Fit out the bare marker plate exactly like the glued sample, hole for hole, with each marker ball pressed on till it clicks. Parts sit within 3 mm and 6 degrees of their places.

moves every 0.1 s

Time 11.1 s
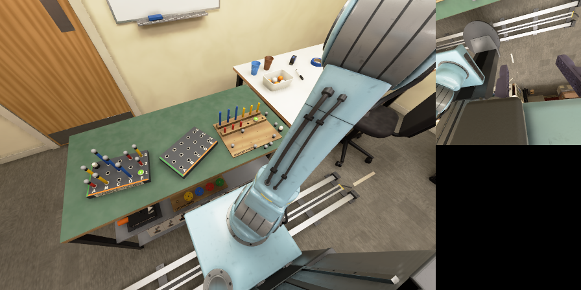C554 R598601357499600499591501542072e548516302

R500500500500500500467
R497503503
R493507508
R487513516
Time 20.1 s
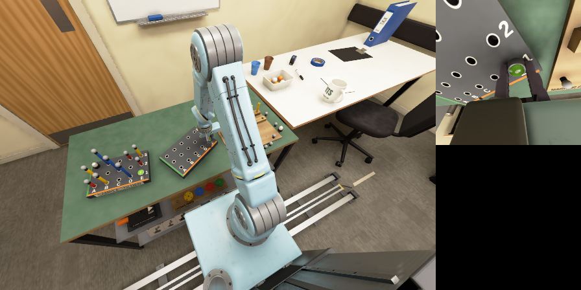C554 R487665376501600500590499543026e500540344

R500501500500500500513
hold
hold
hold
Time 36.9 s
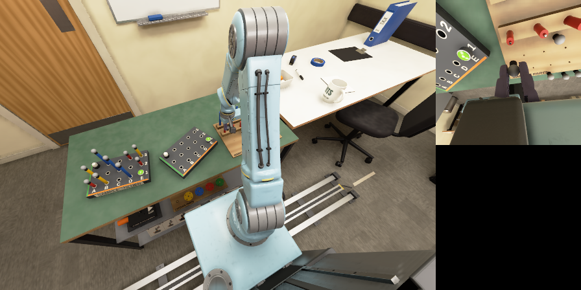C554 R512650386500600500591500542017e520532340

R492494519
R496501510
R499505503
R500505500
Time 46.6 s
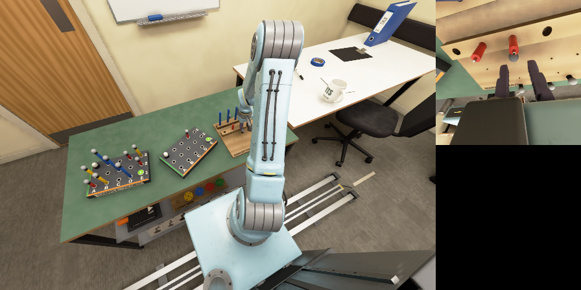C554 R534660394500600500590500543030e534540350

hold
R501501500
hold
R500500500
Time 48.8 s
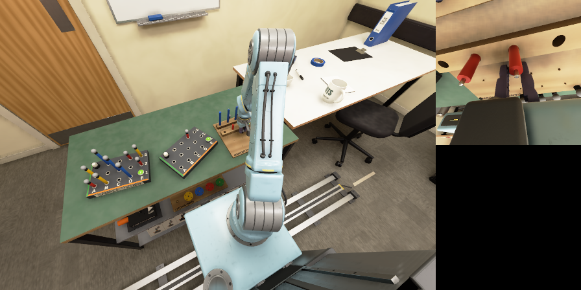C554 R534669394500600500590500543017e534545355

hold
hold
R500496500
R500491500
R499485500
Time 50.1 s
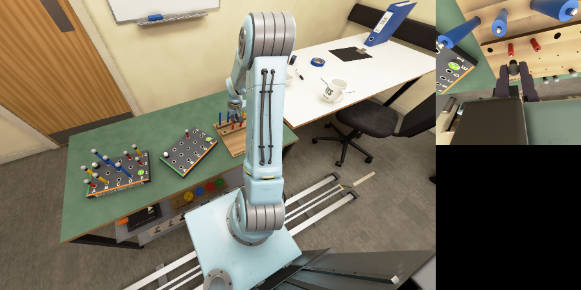C554 R521649397501600500590500543017e526535344

R497505500
R500505500
hold
hold
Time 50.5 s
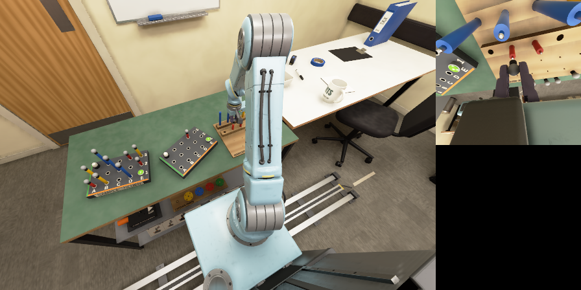C554 R521650397500600500590500543017e526536345

hold
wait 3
R500504500
R500507500
R500507500
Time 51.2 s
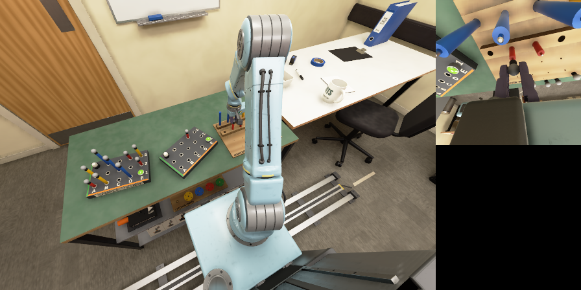C554 R521652397500600500590500543017e526536346

R500505500
R500505500
R500505500
hold
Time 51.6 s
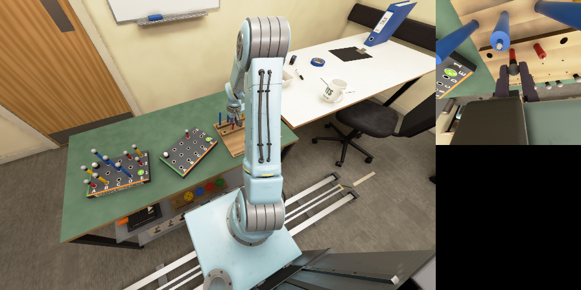C554 R521654397500600500590500543017e525537347

hold
hold
R500503500
R500507500
R500509500
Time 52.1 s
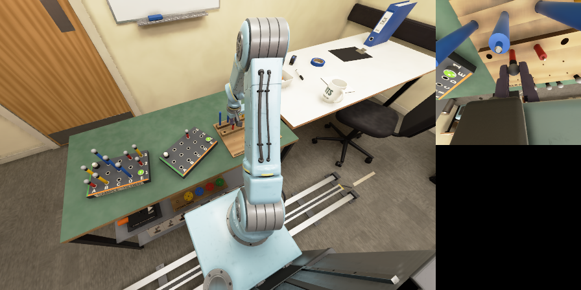C554 R521655397501600500590499543017e525538348

R500511499
hold
R500510499
R500510499499500501500
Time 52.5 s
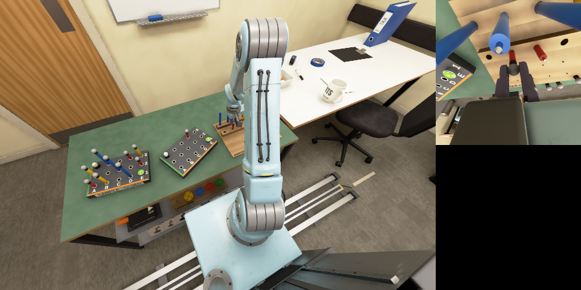C554 R521655397501600501590499543017e525538348

hold
hold
R500502499
R500494499
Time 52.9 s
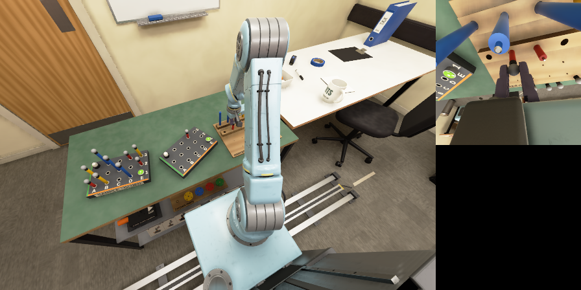C554 R521655397500600501590499543017e525538348

R500483499
R498474499
R489474496
R477479493
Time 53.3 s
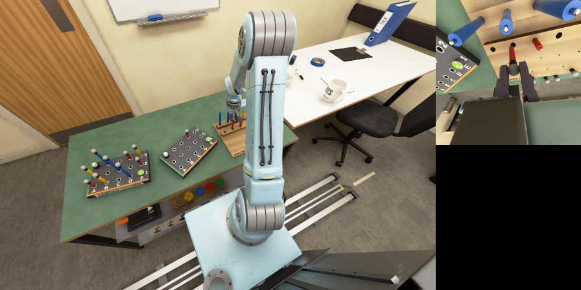C554 R519646396500600500590500543017e525533342

R465485490
R456490487
R451494485
R451497485
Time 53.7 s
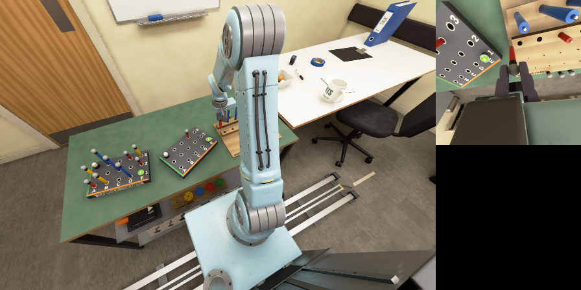C554 R501641391500600500590500543017e516530336

R451500485
R453503486
R462509489
R474514493
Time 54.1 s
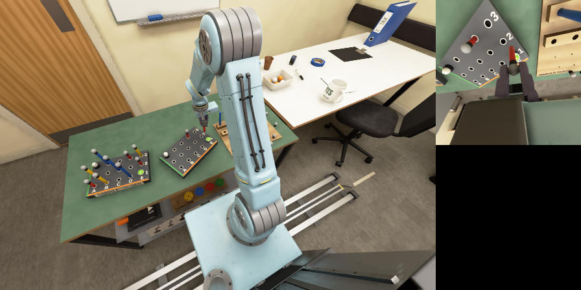C554 R481642385501600500590499543017e506531334

R487512496
R495508499
R500505500
hold
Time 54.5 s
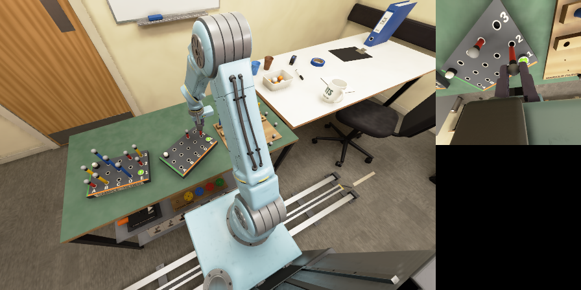C554 R478647384500600500590500543017e503533336

hold
hold
hold
R501504500
R501508500
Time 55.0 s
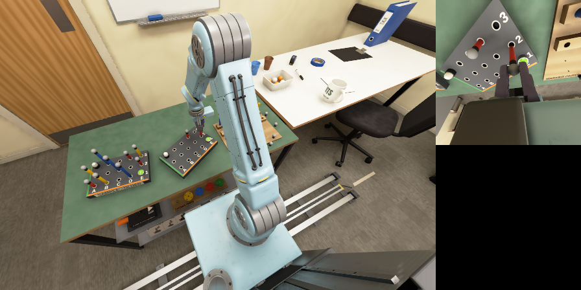C554 R478648384500600500590500543017e503534336

R501509501
R500507500
R500506500
R500505500
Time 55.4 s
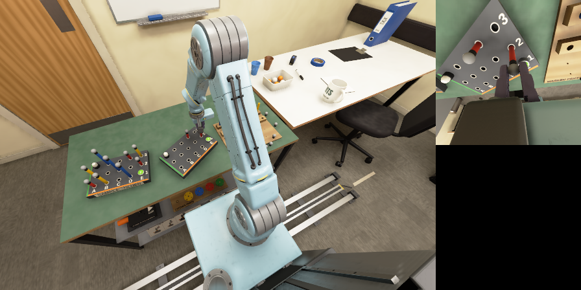C554 R478651384500600500590500543017e502535338

hold
hold
hold
R500505500
R500510500
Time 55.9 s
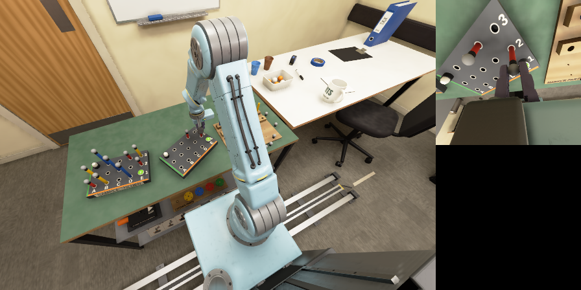C554 R478652384500600501590500543017e502536339

R500510500
R500507499
hold
R500501500
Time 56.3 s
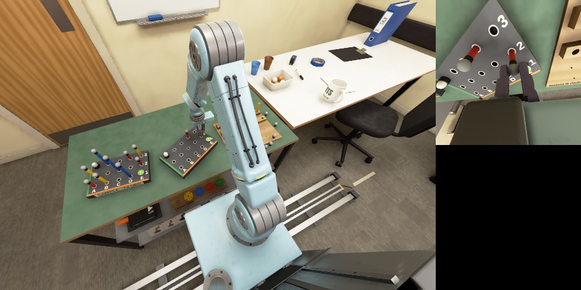C554 R478655384500600501590500543017e501538341

hold
hold
R500500500500500500513
hold
hold
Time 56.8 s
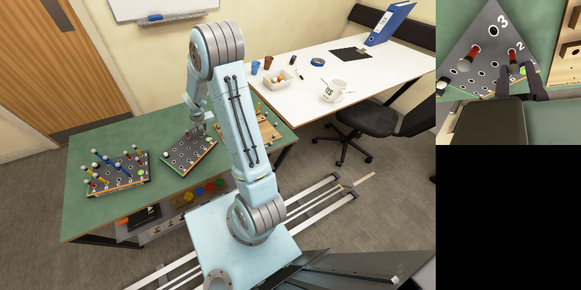C554 R478655384500600500590500543030e501538341

hold
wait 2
R500498500
R499495499
R499489499
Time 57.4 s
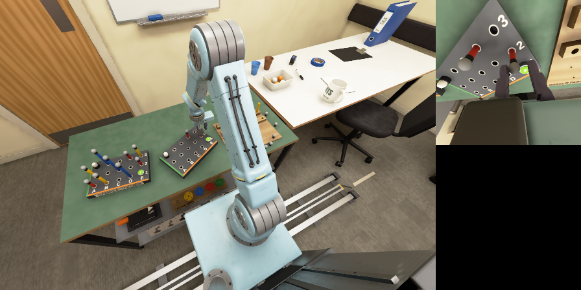C554 R478654384500600500590500543030e501537340

R501483499
R512481497
R525483494
R539490491
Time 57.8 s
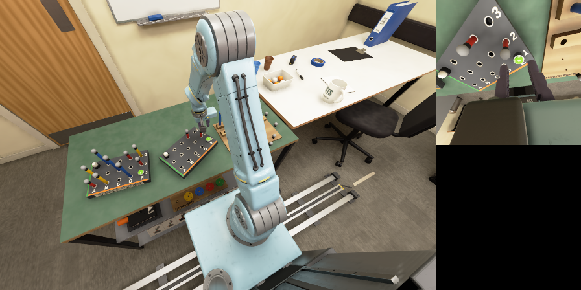C554 R483647383500600501590500543030e506532335

R549497489
R554501488
R554504488
R553506488
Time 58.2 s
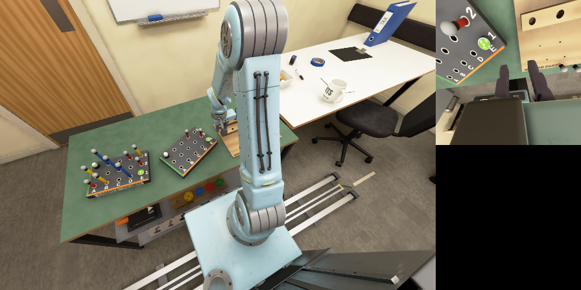C554 R506646377500600500590500543030e518528332

R552507488
R553508488
R553510489
R552512489
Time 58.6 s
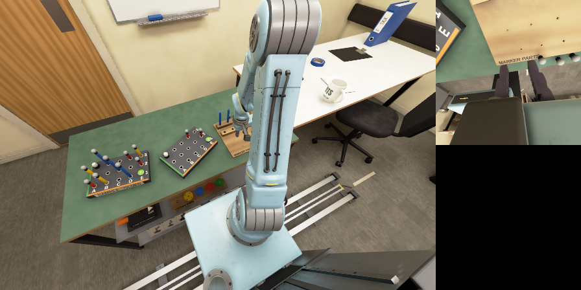C554 R529650372500600500590500543030e531527333

R549515489
R540519491
R528521494
R514516497
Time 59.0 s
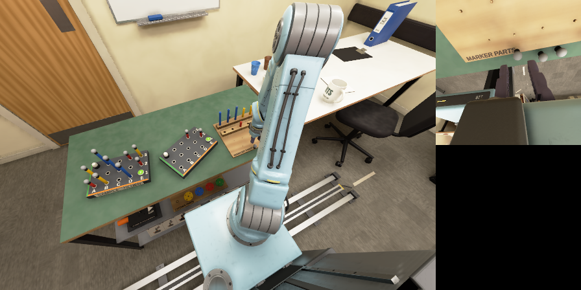C554 R546658368499600500590501543030e543531337

R505509499
R500504500
hold
hold
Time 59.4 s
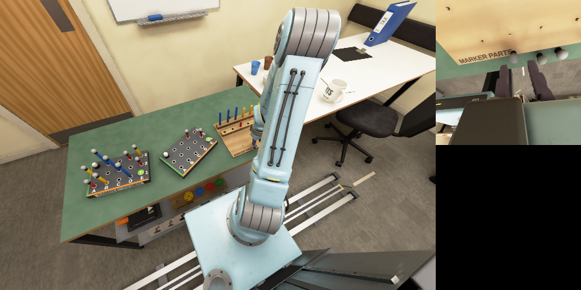C554 R547661368500600500590500543030e544532339

R500500500
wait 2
R500507500
R500513499
R499515500
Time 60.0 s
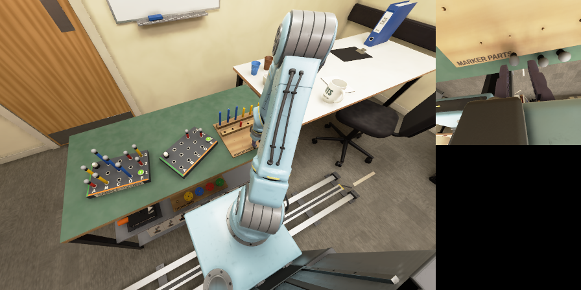C554 R547663367500600500590500543030e544534342

R500513500
R500511500
R501507500
R501504500
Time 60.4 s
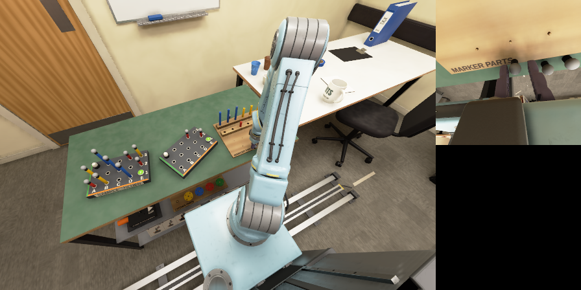C554 R547668368500600500590500543030e545538346

hold
hold
R500500500500500500470
hold
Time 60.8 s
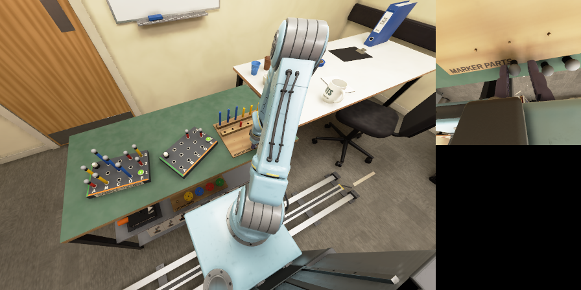C554 R548669368500600500590500543030e545538346

hold
hold
hold
hold
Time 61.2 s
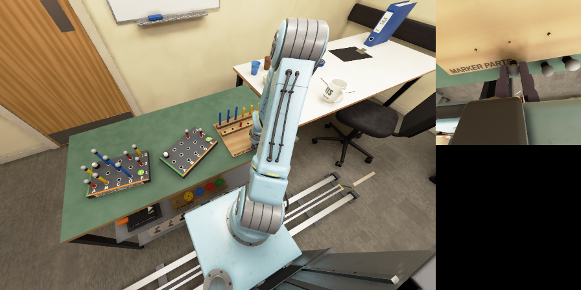C554 R548669368500600500590500543017e545538346

hold
hold
R500496500
R499491501
R497484506
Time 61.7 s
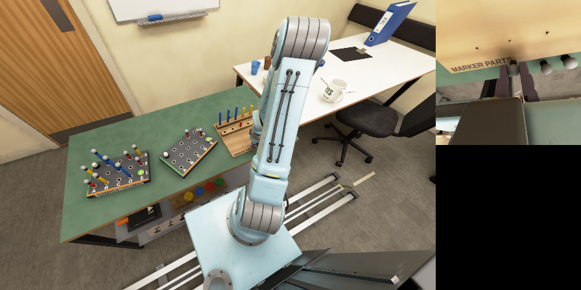C554 R547667368500600500590500543017e544537345

R493479514
R488477525
R484476535
R482476540
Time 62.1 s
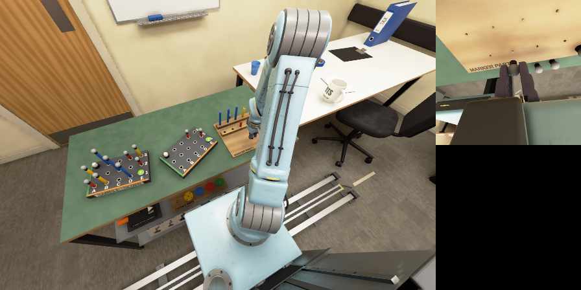C554 R543657378500600500590500543017e540533341

R481477541
R481480541
R481484540
R485493532
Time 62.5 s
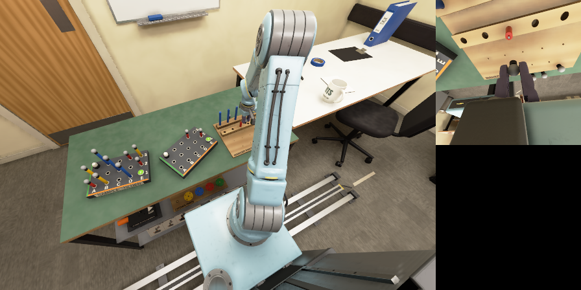C554 R534648396500600500590500543017e534534343

R490502522
R495506511
R499506503
R501505500
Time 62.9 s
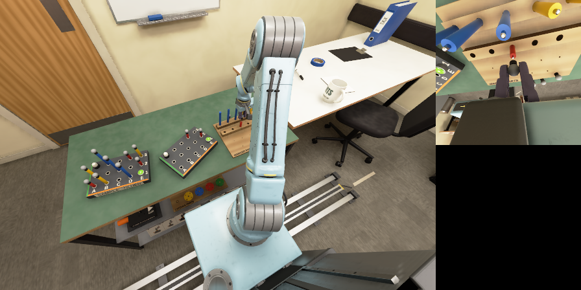C554 R532650402500600500590500543017e533537347

hold
hold
hold
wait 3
R500504499
